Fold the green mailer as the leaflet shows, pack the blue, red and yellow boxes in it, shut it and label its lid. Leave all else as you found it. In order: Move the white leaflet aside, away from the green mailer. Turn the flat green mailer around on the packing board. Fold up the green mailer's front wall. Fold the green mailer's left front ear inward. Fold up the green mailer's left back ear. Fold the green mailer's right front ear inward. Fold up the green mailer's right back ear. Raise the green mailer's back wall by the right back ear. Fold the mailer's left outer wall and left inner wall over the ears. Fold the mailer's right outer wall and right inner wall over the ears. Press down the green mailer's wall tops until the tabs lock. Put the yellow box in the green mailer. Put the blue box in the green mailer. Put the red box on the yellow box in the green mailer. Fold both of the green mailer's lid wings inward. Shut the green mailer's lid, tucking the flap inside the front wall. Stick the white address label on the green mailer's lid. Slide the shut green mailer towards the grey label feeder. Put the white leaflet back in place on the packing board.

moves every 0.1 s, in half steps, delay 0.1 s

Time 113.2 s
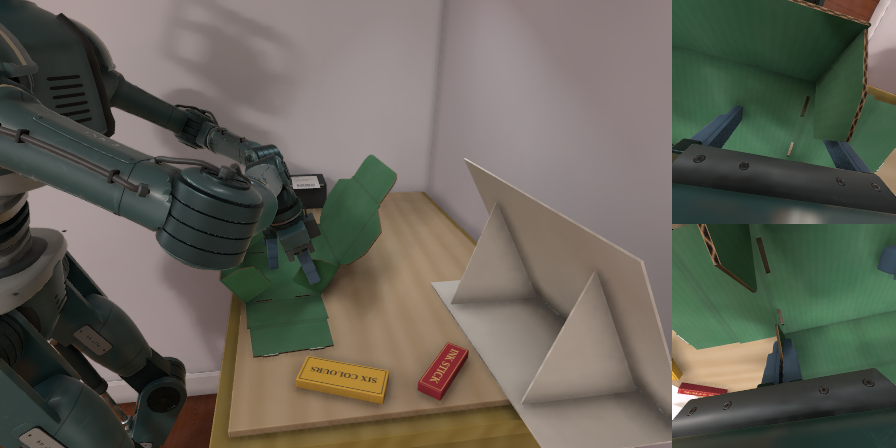C523 R489602429537592509477499597002e470539349 L462611468500600500477500597110e411550523

R482538497
R482546497
R480556496
R480558496
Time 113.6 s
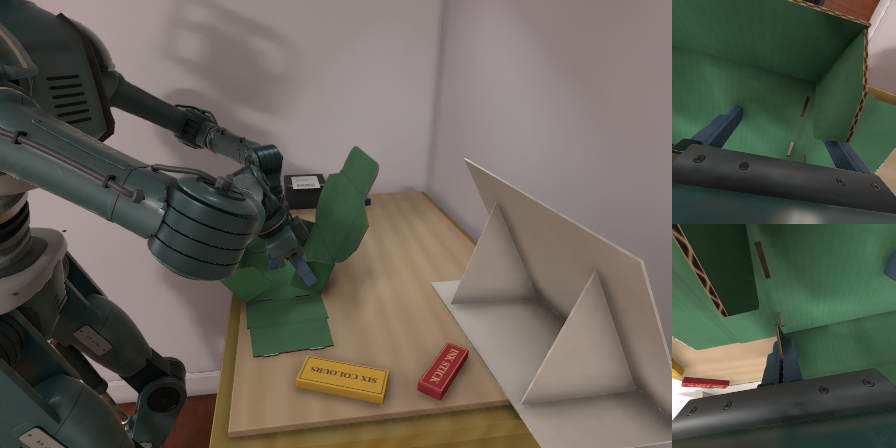C523 R488603429548587512477499597002e469541348 L462611468500600500477500597110e411550523

hold
R482558496
hold
R482558496494496519500 L501526504499496503460
R484552497495496516500 L501526504499496503460
R489540499497498511500 L501526504500496500460
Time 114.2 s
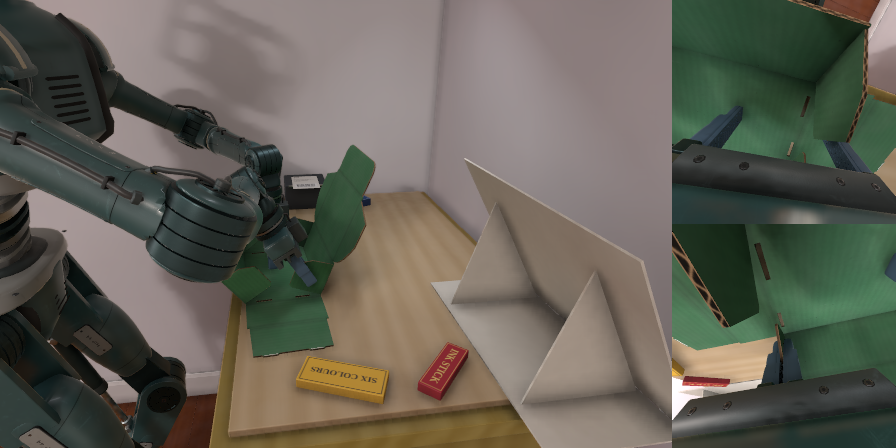C523 R488603428550586513477499597002e469542348 L462611468500600500477500597110e411550523

R494528500498498507500 L501516502500496500460
R501518502499498503500 L499498503500498500460
R503512501500500500500 L491486505502498493460
L485476505504500482460
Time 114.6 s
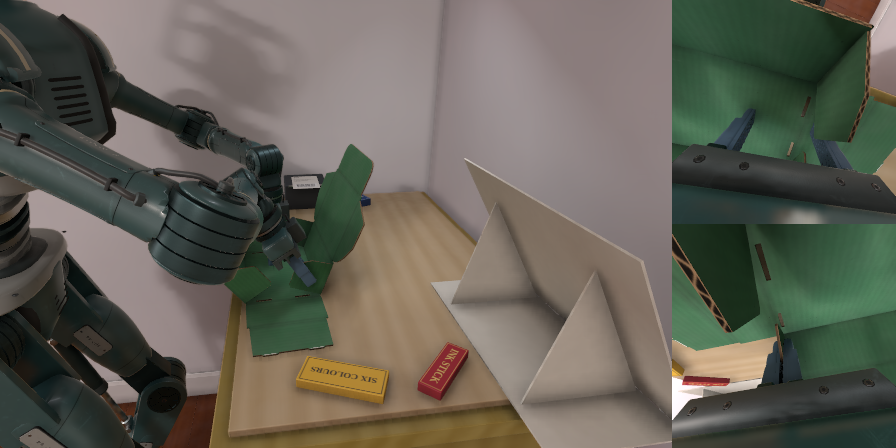C523 R487603429551585513477499597002e469542347 L461611468500600500476500597073e411550524

L479478507506500473460
L477482508507502470460
L475484506509502470460
L475484506508502468464
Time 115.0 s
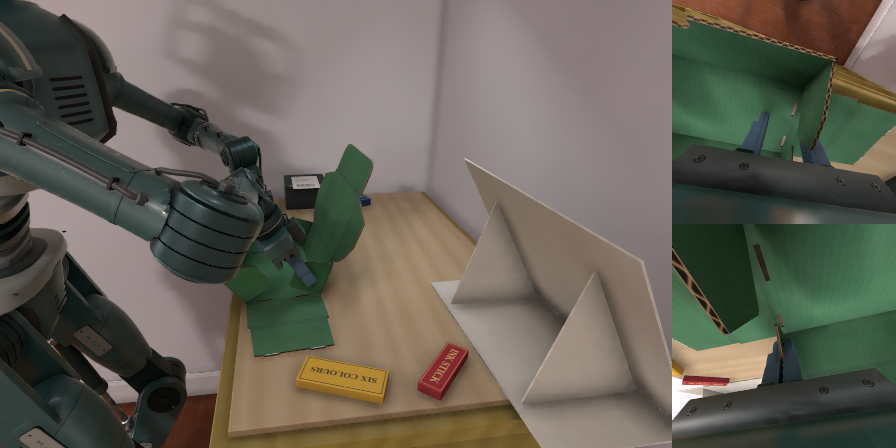C523 R487603429551585513477499597002e469542347 L457606470518598504477500597036e404549529

L473486507506502468500
L473484509509502470500
L481488506507500477500
L491496499
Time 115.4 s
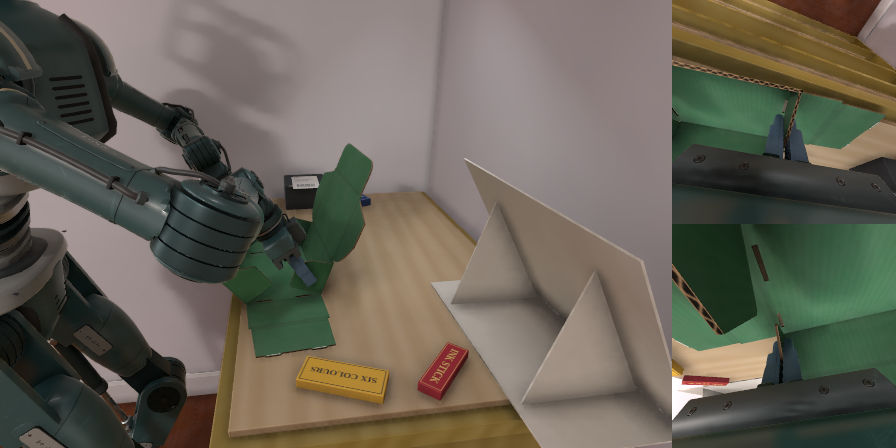C523 R487603429551585513476499597002e469542348 L451601472544589510477500597002e394549534

hold
hold
hold
hold
L503504501496504512500
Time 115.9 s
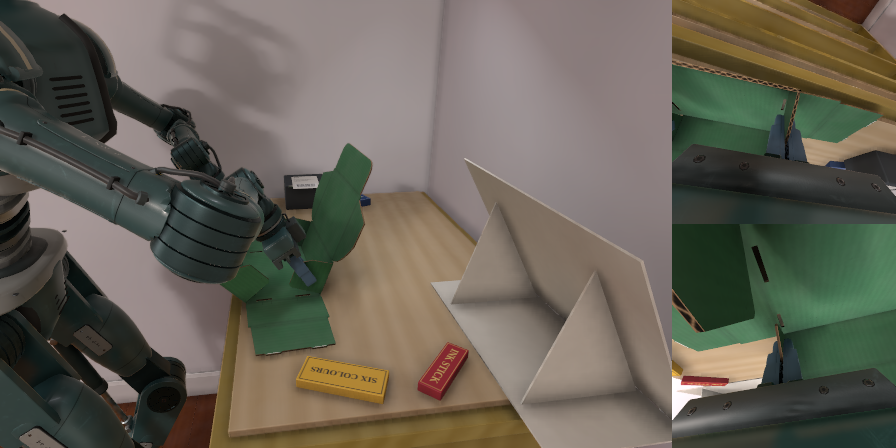C523 R487603429551585513476499597002e469542348 L450601472547588512476500597002e394549534

L507508502492504528500
L509512503489502537500
L511512503488502540500e534484493
L511512503490502539500e537486490
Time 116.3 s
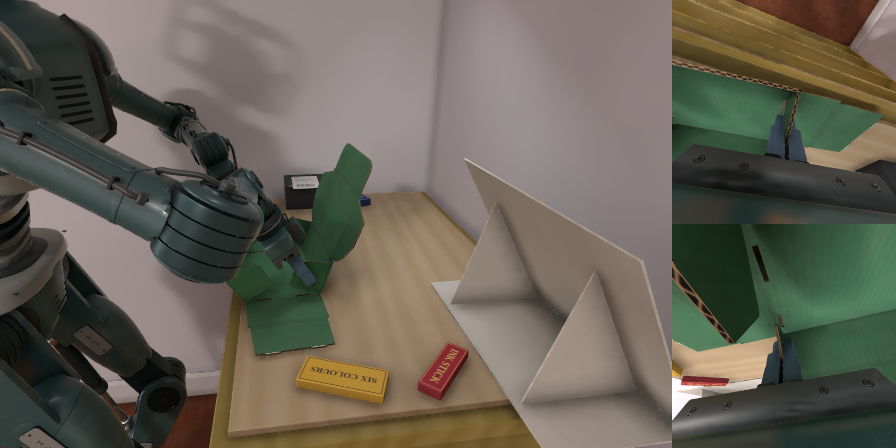C523 R487603429551585514476499597002e469542348 L452603472528596507477500597002e398548533

L511512501490502539500
L511512501487500538500
L511512501489500537500
L508508499492500526500
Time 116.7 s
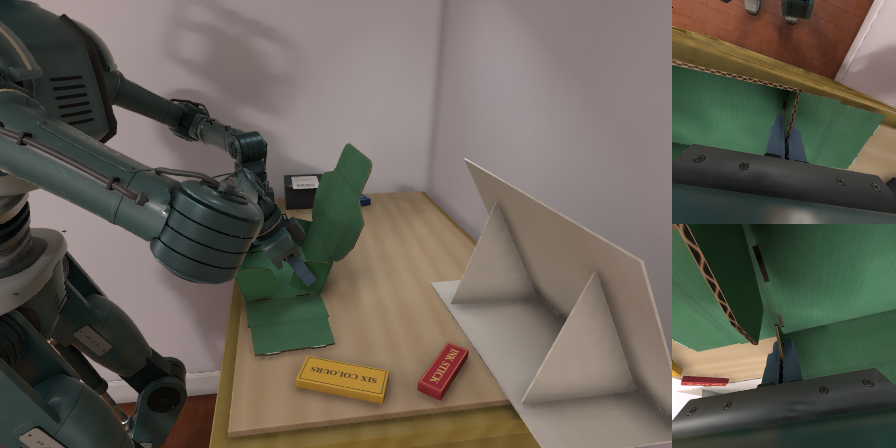C523 R487603429551585514476499597002e469542347 L454606473499600500477500597002e405546530

L506504498496500512500
hold
hold
hold
R499516496501500491500 L502502499497500503500
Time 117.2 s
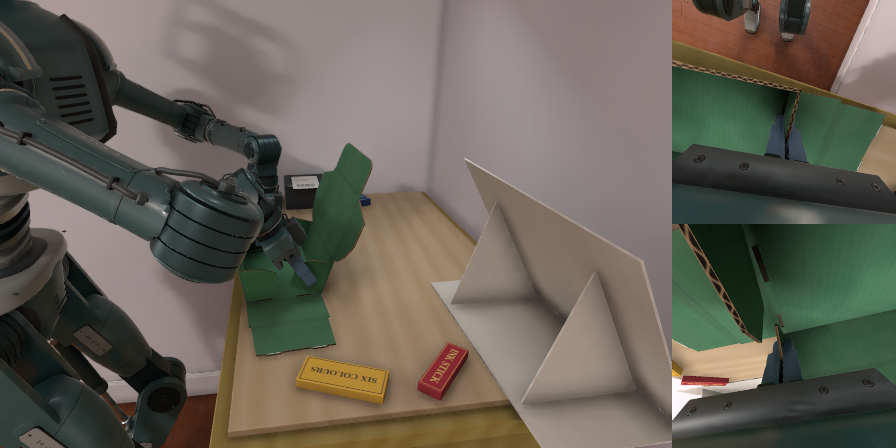C523 R488603429551585514477499597002e469542347 L455606473490600498478499598002e409546528

R496518495504500480500 L504504499496500508500
R494520496505500477500e497508503 L503506501495500510500
R493520498504500482500e523458532 L502506499495500510500
R494522500504502482500e546408573 L502504499
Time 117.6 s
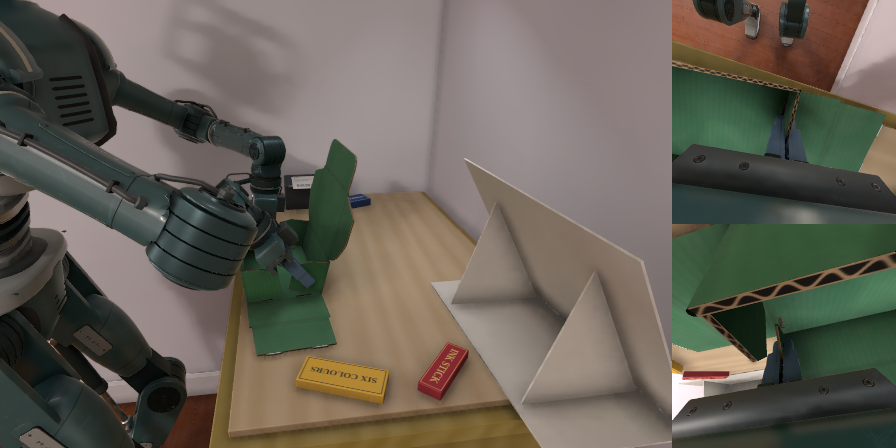C523 R487603429563576517476499597002e468544348 L455607473486599497478500598002e410547527

R495524497504502482500e542390606
R501522496503500489500e521420588
R502520493e504472543 L502500499
R502520493501500496500e499502515
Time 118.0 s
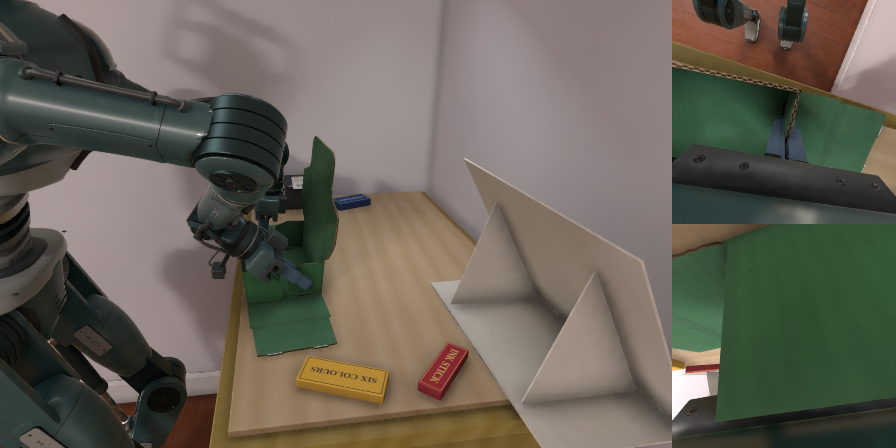C523 R486604429572567518476499597002e476523365 L455608473484599497478500598002e410547526

Re497514505
L502500499496500501500
hold
hold
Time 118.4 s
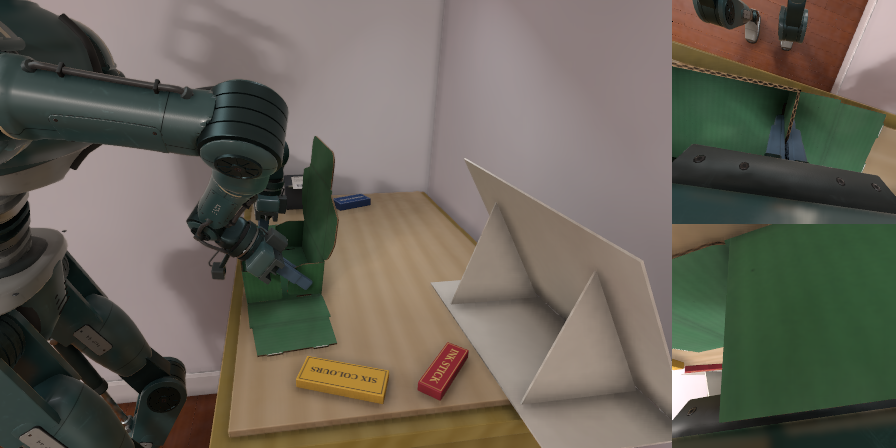C523 R486604429572567519476499597002e476521366 L455608473483599496478500598002e410547526

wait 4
L504500499498500501540
L504500499498500501540
L501500497498500501540
L500502500499500503540
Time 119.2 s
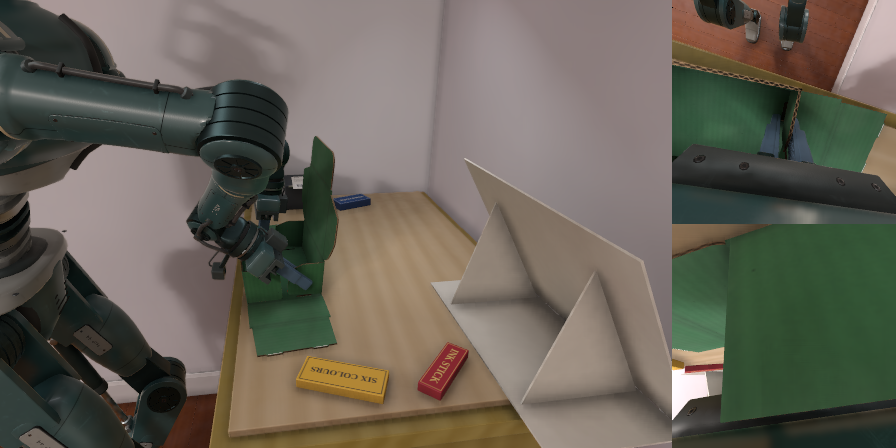C523 R486604429572567519476499597002e476521366 L456607473484599496478500598016e410547526

L501502502499500503540
L502500499500500500532
hold
hold
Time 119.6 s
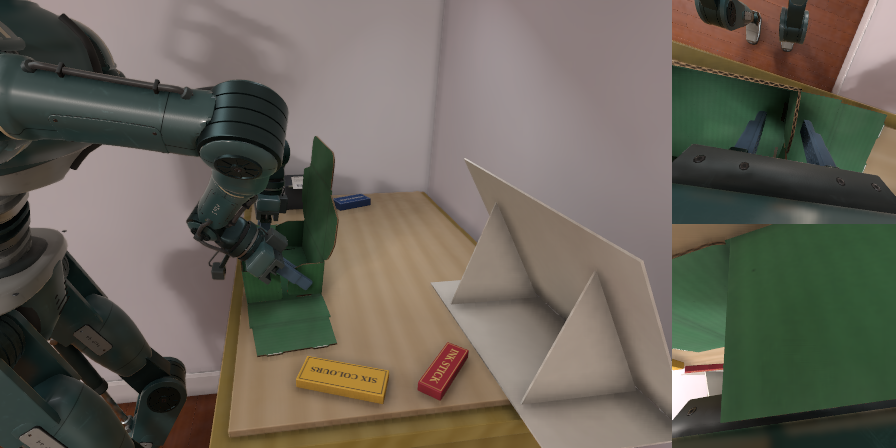C523 R486604429572567519476499597002e476521366 L456607473483598496478500598053e410547526

hold
hold
L503492501499500498500
L506454506501498491500
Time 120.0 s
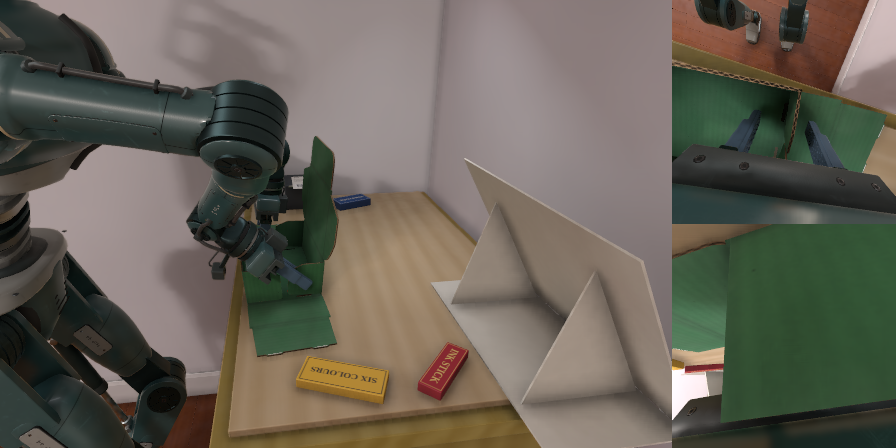C523 R486604429572567519476499597002e476521366 L455607473483598496478500598062e410547526

L510420518505496484500
L511422540506498481500
L513444563505498484500
L509472583503500489500
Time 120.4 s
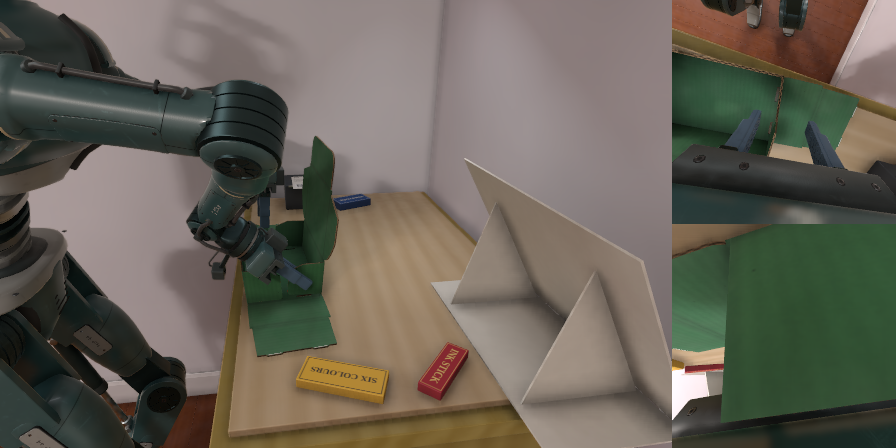C523 R486604429572567519476499597002e476522366 L457592479496600499476500597062e408541531

L502498594502500493500e446472539
R503520495505500496500e498502513 L494524595e446480533
R502520493509500497500e499494517 L488542590503500501500e449492523
L482552586505500503500e455496517
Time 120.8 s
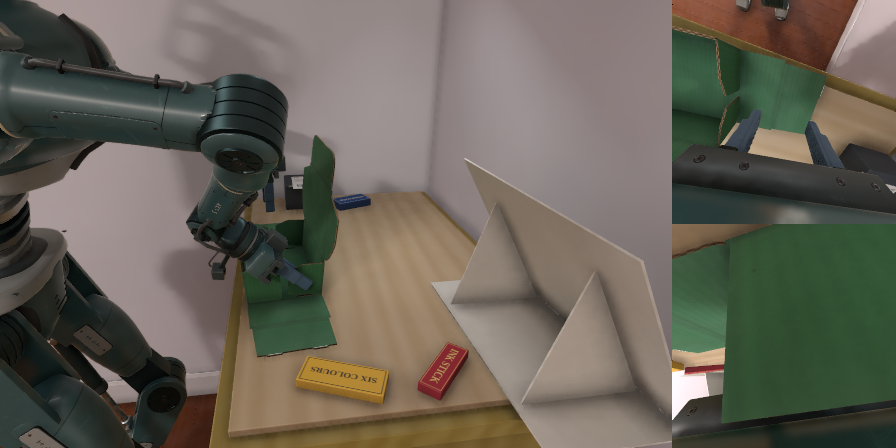C523 R486604429571567520476496597002e476520366 L457594499500600500476500597062e396535540

L480554585507500502500e456496515
L480556585e460494513
L483554575504500501500
L491548547
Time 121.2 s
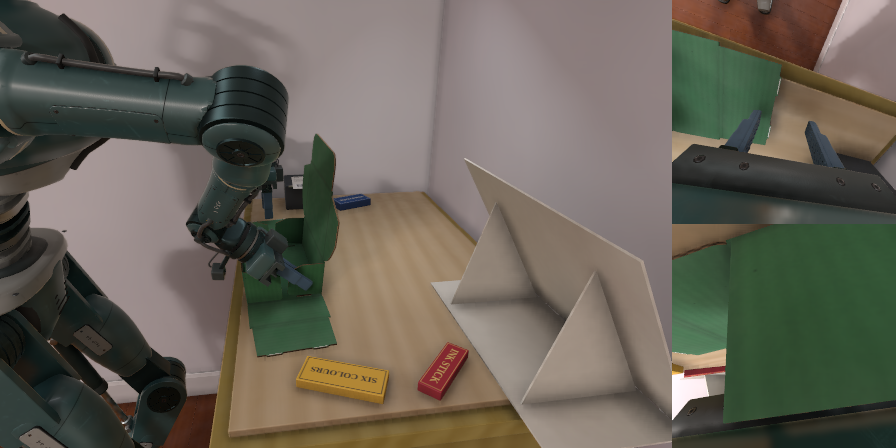C523 R486604429571567521476495597002e476518367 L453605518499600504476496597062e387534544

L499538515
L503522491
L506508479
L506504481
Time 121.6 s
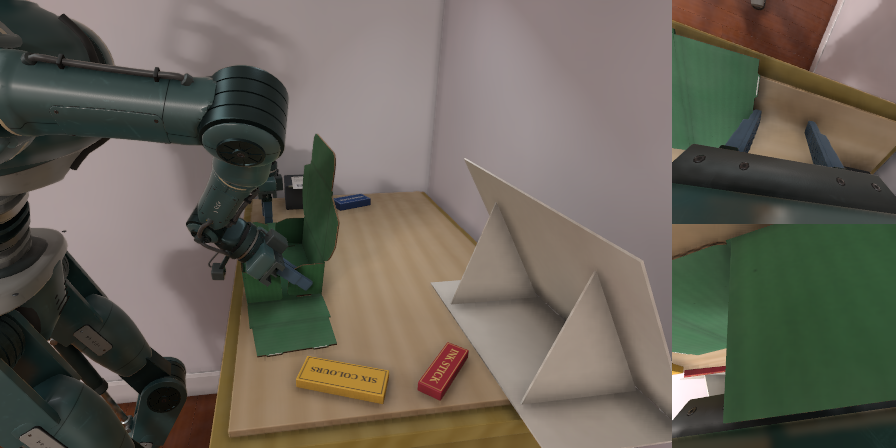C523 R486604429571567521476495597002e476518367 L452612521499600505476495597062e385536543

hold
hold
L513476451496500499500
L521446419493500498500
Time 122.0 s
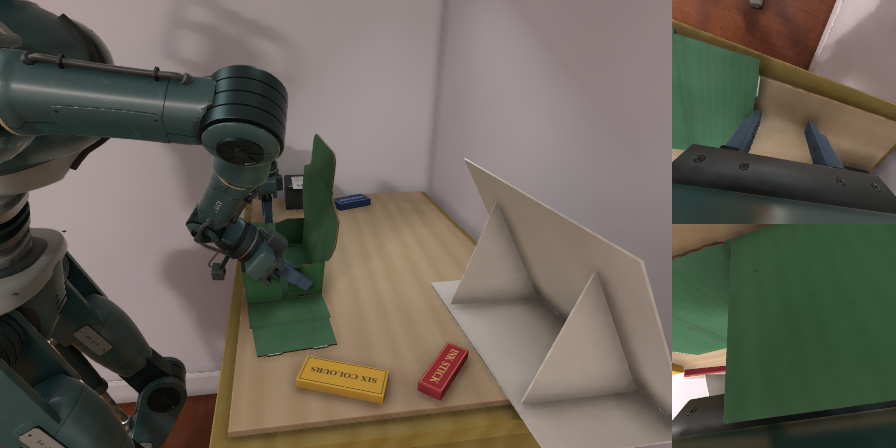C523 R486604428571567521476496597002e476518367 L452611521498600506475494597061e385536543

L528432402491502497500
R496520514509498497500 L530436399489502497500
R496518514514496497500e497504522 L525454411
R499518504514500497500e499490523 L516458446496500499500
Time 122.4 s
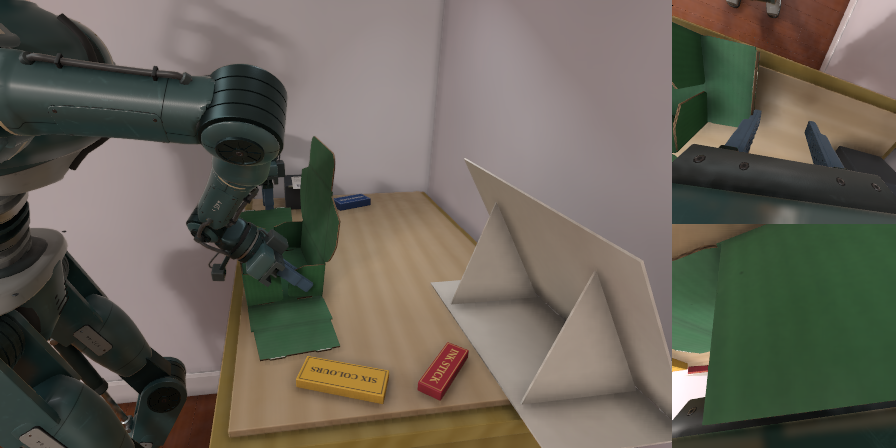C523 R486604427571567519477497597002e476518367 L456597503499600502476498597062e392536542

R499518504512500498500e497502518 L504486492497500499500
Re497514511 L493520536
L486544564503498501500
L484554577504500501500
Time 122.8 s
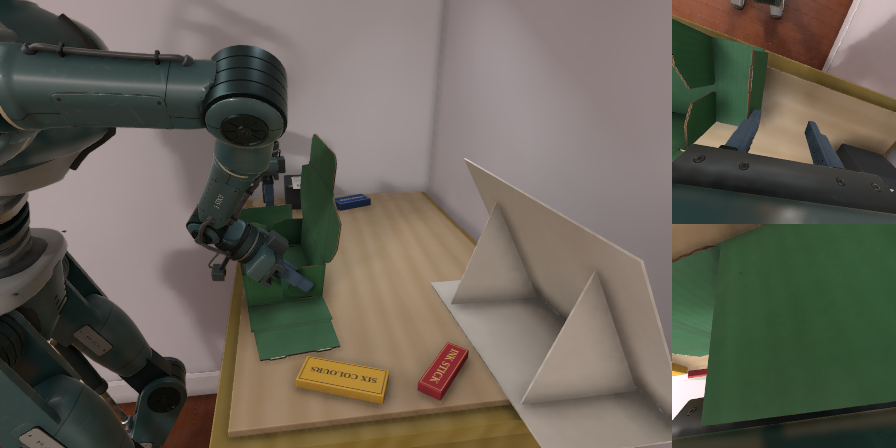C523 R486604427571567521477494597002e476514370 L456596504500600501476499597062e393535541

L483556582504500501500
L484554577504500501500
L491548547504500501500
L497540516
